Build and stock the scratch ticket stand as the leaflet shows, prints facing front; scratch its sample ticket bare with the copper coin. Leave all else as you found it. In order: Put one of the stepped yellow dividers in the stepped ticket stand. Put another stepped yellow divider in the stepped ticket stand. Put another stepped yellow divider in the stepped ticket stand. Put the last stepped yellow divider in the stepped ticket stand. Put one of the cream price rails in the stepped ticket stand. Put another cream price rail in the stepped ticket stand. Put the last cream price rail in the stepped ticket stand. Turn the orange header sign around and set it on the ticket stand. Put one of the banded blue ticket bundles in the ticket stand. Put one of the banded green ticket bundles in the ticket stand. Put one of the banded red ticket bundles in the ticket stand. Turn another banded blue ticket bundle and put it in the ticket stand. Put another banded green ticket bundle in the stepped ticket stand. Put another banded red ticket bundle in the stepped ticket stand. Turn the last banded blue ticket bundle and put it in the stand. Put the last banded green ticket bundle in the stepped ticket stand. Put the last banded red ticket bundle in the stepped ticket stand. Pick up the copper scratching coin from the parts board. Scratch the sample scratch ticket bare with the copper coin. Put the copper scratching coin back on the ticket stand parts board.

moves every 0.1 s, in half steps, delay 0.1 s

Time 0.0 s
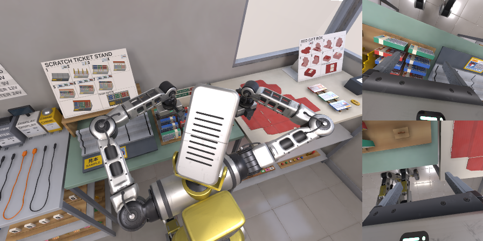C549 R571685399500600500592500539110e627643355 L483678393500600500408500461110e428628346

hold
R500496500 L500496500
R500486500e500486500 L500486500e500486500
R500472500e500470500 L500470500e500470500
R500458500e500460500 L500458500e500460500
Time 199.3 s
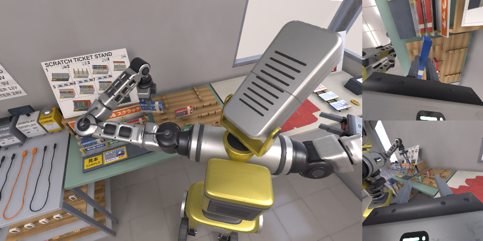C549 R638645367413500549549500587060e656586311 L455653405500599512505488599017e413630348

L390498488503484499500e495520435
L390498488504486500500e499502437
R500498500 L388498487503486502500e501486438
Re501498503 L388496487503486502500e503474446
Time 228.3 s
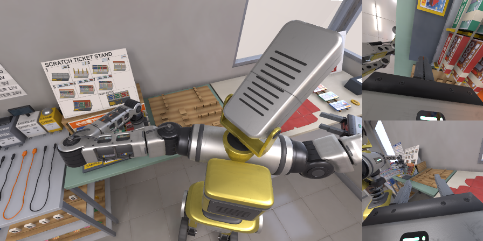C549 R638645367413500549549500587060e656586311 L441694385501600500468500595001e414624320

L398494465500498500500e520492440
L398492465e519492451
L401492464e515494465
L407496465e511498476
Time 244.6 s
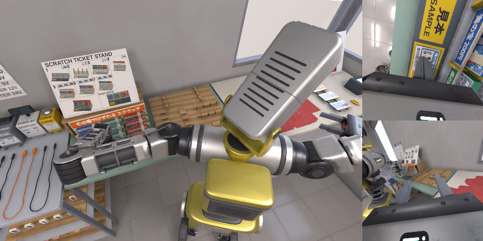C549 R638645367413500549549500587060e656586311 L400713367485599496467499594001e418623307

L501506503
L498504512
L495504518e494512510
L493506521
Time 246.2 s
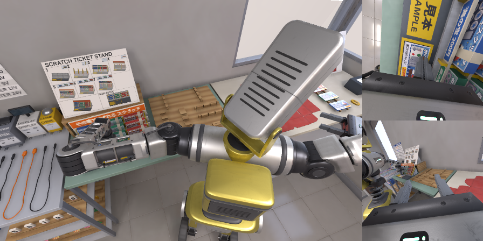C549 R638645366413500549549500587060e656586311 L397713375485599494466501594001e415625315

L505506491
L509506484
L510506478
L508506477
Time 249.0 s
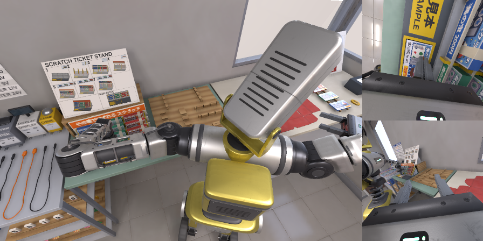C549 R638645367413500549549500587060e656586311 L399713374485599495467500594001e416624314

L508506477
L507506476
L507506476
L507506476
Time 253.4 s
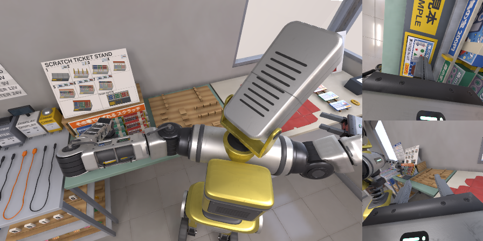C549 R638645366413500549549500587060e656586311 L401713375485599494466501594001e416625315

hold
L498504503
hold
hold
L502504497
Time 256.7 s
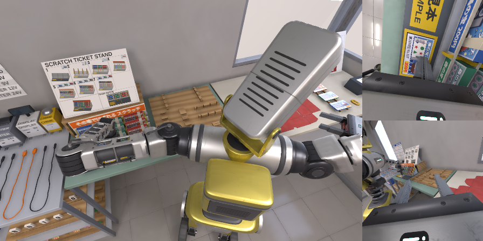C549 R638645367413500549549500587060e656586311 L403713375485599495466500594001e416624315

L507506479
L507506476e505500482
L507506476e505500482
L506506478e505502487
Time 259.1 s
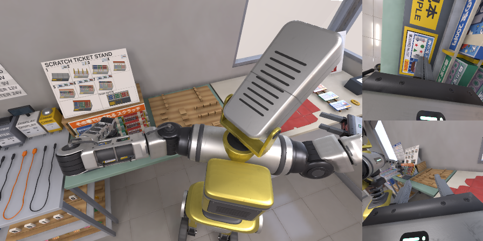C549 R638645367413500549549500587060e656586311 L404713375485599495467500594001e416624315

L506504478
L505504480e505502482
L505504480
L506504481
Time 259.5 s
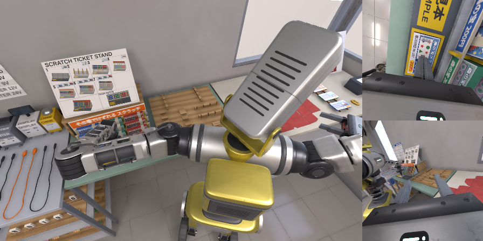C549 R638645367413500549549500587060e656586311 L405713371485599495467499594001e417624310

L506504481
L506504481
L507504483
L504504493
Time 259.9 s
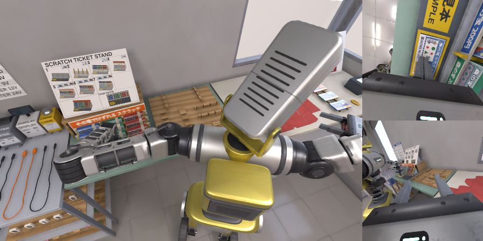C549 R638645367413500549549500587060e656586311 L406713368485599495467500594001e418623308

L499504506
L497504514
L494504519
L493504521
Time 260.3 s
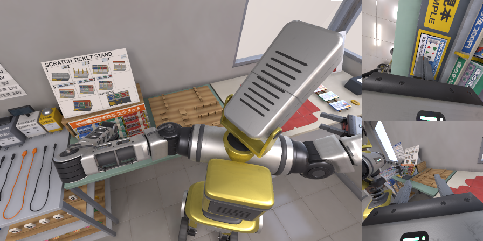C549 R638645366413500549549500587060e656586311 L406713369485599494466501594001e418623309

L493504521
L493504521
L493504521
L493504521
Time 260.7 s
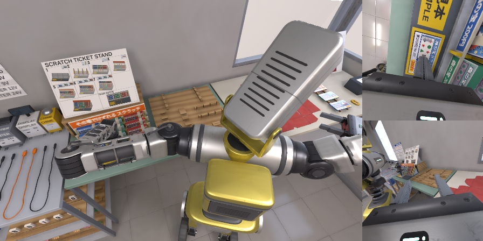C549 R638645366413500549549500587060e656586311 L405713373485599494466501594001e416624312

L492504518
L492504518
L493504517
L496504511
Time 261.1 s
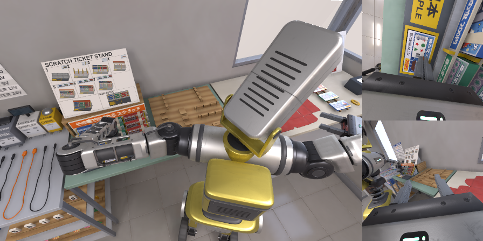C549 R638645366413500549549500587060e656586311 L404713376486599494466501594001e415624316

hold
hold
hold
L498480499502500497500e504504484
L498454492504500493500e511500465
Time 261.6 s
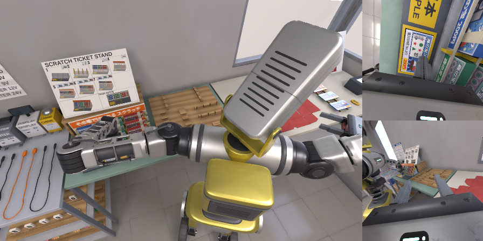C549 R638645366413500549549500587060e656586311 L404713377485599494466501594001e415625317

L498436480504500489500e517494450
L499432474507500483500
L498440476505500482500
L497454482503500486500
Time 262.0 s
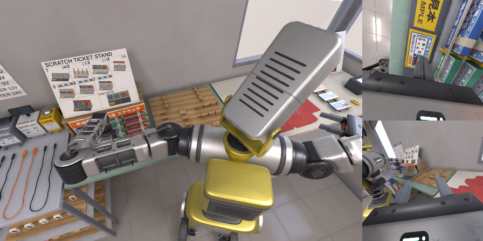C549 R638645367413500549549500587060e656586311 L403701374494600498466500594001e418624307

L498476492
L501494498501500498500
hold
hold
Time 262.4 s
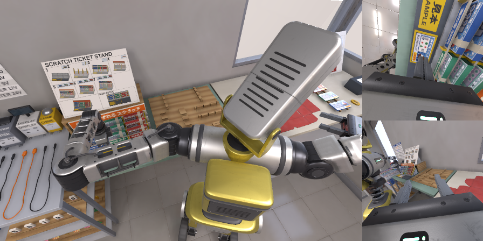C549 R638645367413500549549500587060e656586311 L403694372500600500466500594001e420623303

hold
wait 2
L482524499497500505500
L463548500496500511500
L455564502496500516500e487510527
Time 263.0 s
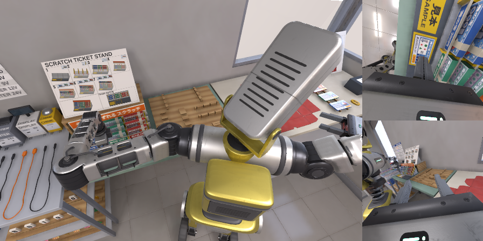C549 R638645366413500549549500587060e656586311 L401698371497600498467501594001e420623304

L453564501495500518500e486512533
L463552500497500514500e489510528
L477536501497500510500e493508517
L488524500e496502511
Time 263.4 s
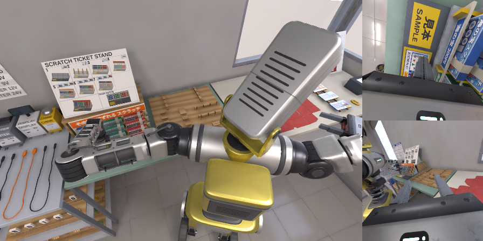C549 R638645367413500549549500587060e656586311 L392711372486599495467500594001e417626312

L496518500e497502510
L500510500
hold
hold
L502506497
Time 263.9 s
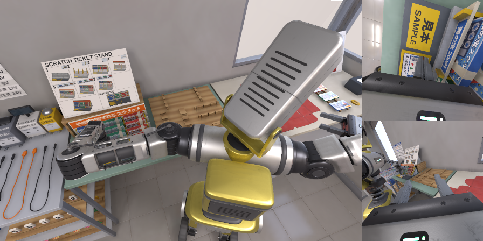C549 R638645366413500549549500587060e656586311 L391713372485599495466500594001e416626313

L505506491
L505506487
L506506485
L505506482
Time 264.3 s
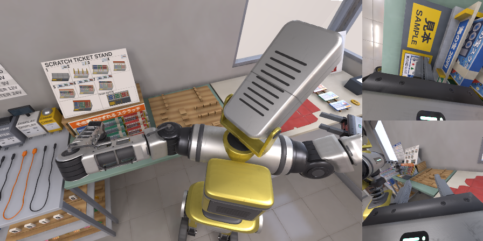C549 R638645367413500549549500587060e656586311 L391713371485599496467499594001e417626312

L505506482
L505506482
L505506482
L505506482
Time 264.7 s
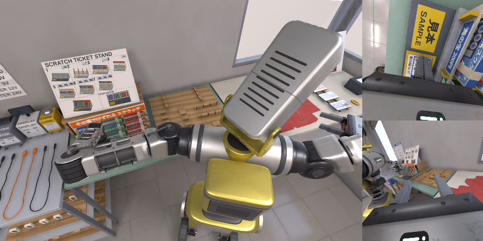C549 R638645367413500549549500587060e656586311 L392713368485599496467499594001e417625309

L505506482
L504506484
L504506484
L505506482
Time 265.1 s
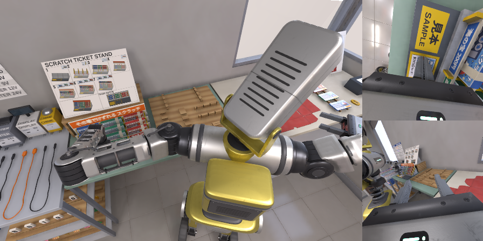C549 R638645367413500549549500587060e656586311 L393713366485599496467499594001e418624308

L505506482
L507506488
L506506494
L504506500
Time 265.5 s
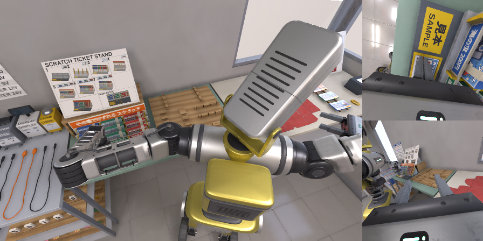C549 R638645367413500549549500587060e656586311 L394713364485599496467499594001e419624306

L501506505
L500506509
L499506513
L498506515
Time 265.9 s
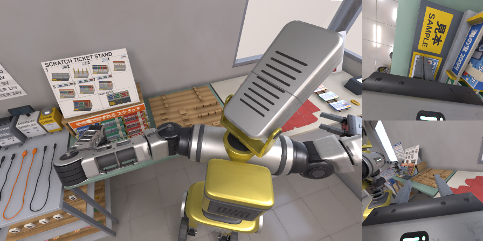C549 R638645366413500549549500587060e656586311 L394713365485599494466501594001e418624307

L497506517
L496506516
L496506516
L496506516e497514505
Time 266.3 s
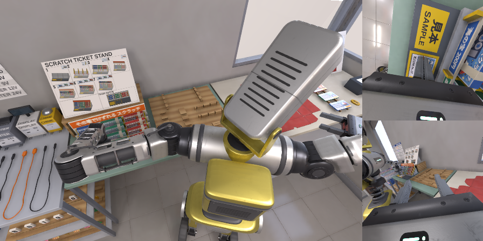C549 R638645366413500549549500587060e656586311 L393713367485599494466501594001e417624309

L496506516e497514505
L495506513e496506511
L494506515
L494506515
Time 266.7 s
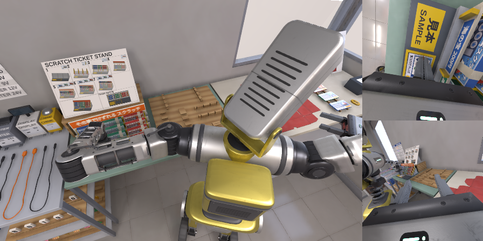C549 R638646366413500549549500587060e656586311 L392713370486599494466501594001e417626311

L495506513
L499506511
L502506508
L503506502
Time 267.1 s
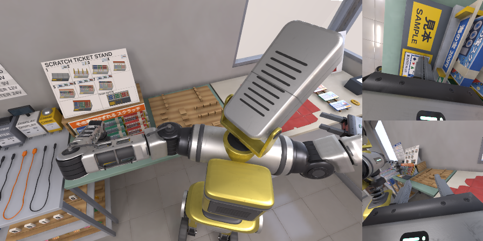C549 R638645366413500549549500587060e656586311 L392713371485599494466501594001e416626313

L506506497
L507506492
L507506488
L507506483
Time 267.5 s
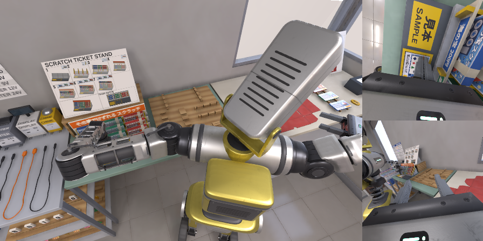C549 R638645367413500549549500587060e656586311 L392713371485599495467499594001e416625312

L507506483
L505506482
L505506482
L505506482
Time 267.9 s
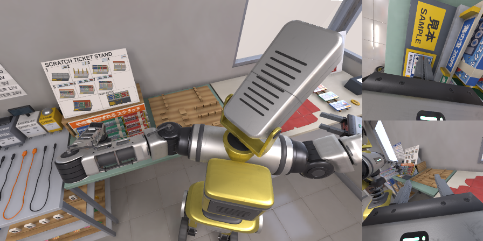C549 R638645367413500549549500587060e656586311 L393713369485599496467499594001e417625310

L505506482
L505506482
L505506482
L505506482
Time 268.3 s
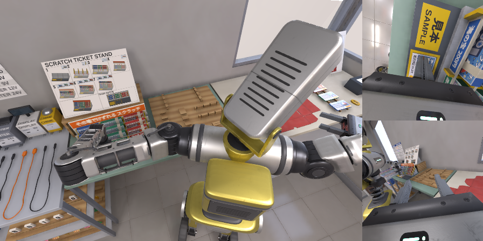C549 R638645367413500549549500587060e656586311 L394713367485599496467499594001e418624308

L504506484
L503506486
hold
hold
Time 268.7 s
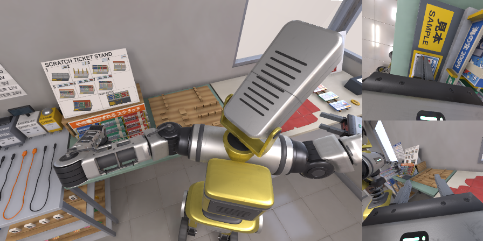C549 R638645367413500549549500587060e656586311 L395713365485599496467499594001e419624306

hold
L505480499498500496500
L513454505500500491500e508498482
L525434521505500487500
L533432528505500482500
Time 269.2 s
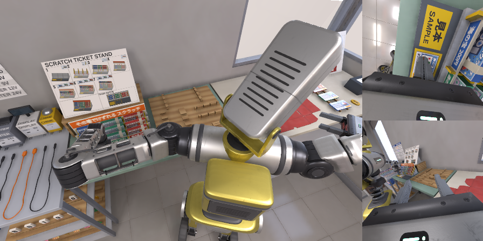C549 R638645367413500549549500587060e656586311 L396708365488599496467500594001e420623304

L531442527504500484500
L522456522503500486500
L514476512
hold
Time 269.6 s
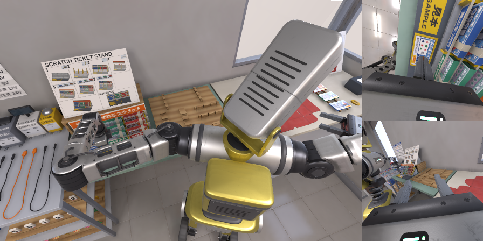C549 R638645367413500549549500587060e656586311 L402695371499600500467500594001e420622303

hold
hold
hold
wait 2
L533502512502500501500
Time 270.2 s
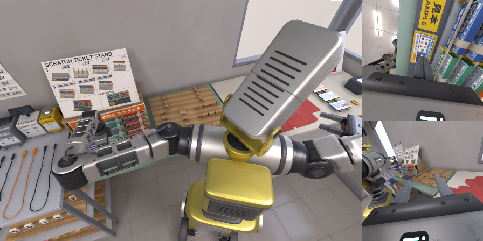C549 R638645367413500549549500587060e656586311 L403695371500600500467500594001e420622304

L567506524504500500500e498508503
L590508533
L599508536503500502500
L601508537503500502500
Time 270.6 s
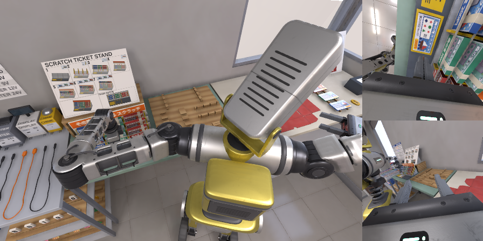C549 R638645367413500549549500587060e656586311 L418696377500600502467498594001e419623305

L603508538504500500500e482510547
L604510536504500500500e480518555
L604510536504502500500
L604508539504502500500
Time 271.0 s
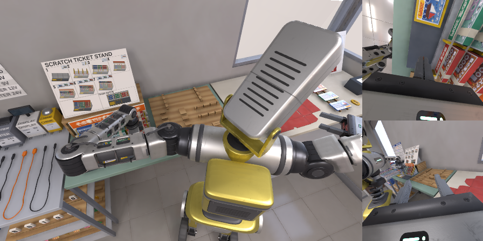C549 R638645367413500549549500587060e656586311 L440698385498600505467495594001e416624315

L603510538504500500500
L603510538504500500500
L604510536504500500500
L604508536504500500500
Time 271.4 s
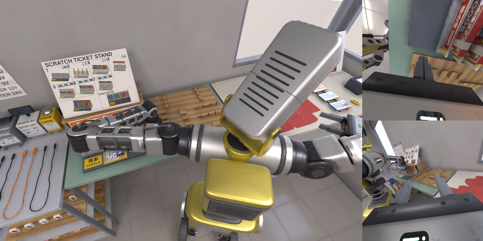C549 R638645367413500549549500587060e656586311 L463700393497600508468491594001e412628337

L603508538504500500500
L604508539506500501500
L604510539e562524630
L604510536504500500500e576516622
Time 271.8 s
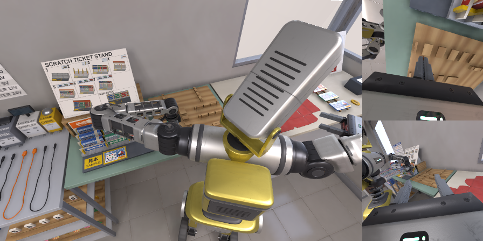C549 R638645367413500549549500587060e656586311 L485702401496599512468488594001e419633366

L604508536504502500500
L604508536504502500500
L604508536504500500500
L604508539506500501500
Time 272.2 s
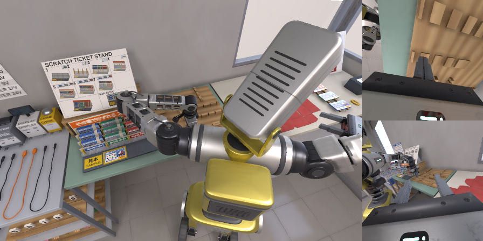C549 R638645367413500549549500587060e656586311 L511704410495599515469484594001e442638395

L604508539
L604508536504502500500
L602510535504502500500
L599510536504502500500e600506530
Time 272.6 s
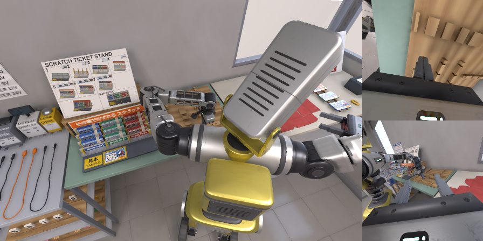C549 R638645367413500549549500587060e656586311 L530706417494598518470481593001e459641404

L590512533504502500500
L567516524
L540522514503500499500
L518516508
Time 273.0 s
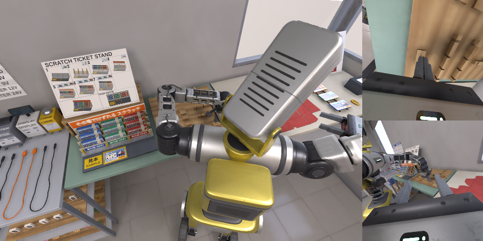C549 R638645367413500549549500587060e656586311 L548709423494598520470479593001e479643409

L505506503
hold
hold
L499506502
L499512502499502502500
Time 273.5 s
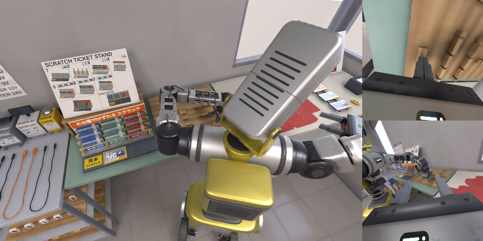C549 R638645367413500549549500587060e656586311 L549710424494598521470478593001e481645409

L500514500
L501510498
L499504497
L500502496
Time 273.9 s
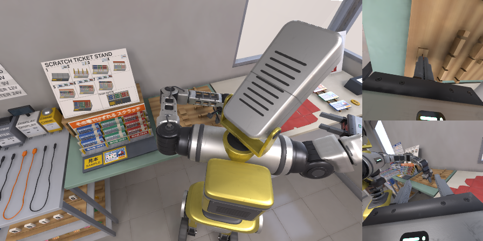C549 R638645367413500549549500587060e656586311 L549713424493598520471479593001e482646408

L500502496
L501502494
L501500498489500496500
L501502498477500492500
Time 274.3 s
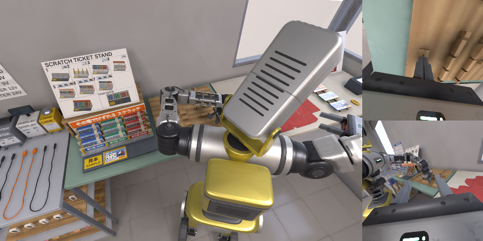C549 R638645367413500549549500587060e656586311 L549713423493598521471478593001e482646408

L500502500473500491500
L500502500473500491500
L500504500482500495500
L500504500
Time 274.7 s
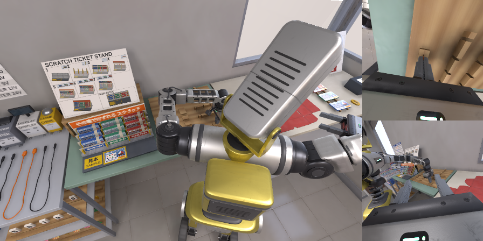C549 R638645367413500549549500587060e656586311 L549713423499600503470497595001e479647408

L500502500
hold
hold
L500504500
L500506500500500500515
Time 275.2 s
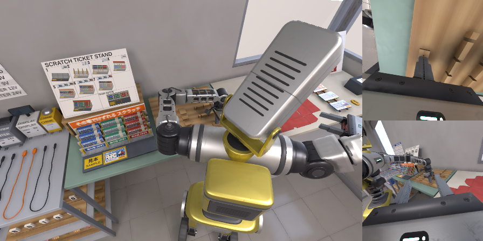C549 R638645367413500549549500587060e656586311 L549714423500600500470500595001e479648408

hold
hold
hold
L499494502500500500507
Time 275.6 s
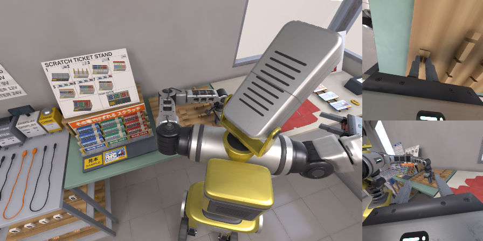C549 R638645367413500549549500587060e656586311 L549714423500600500470500595015e479648407

L500468500
L503438495500500500525
L506418481e500458509
L512412463500500500526e502456508
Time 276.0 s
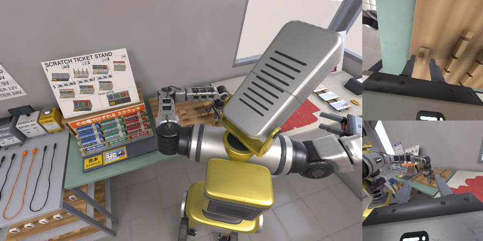C549 R638645367413500549549500587060e656586311 L549708423500600500470500595048e479645408

L515414453e508458507
L517420450500500500516
L514432455
L510448467
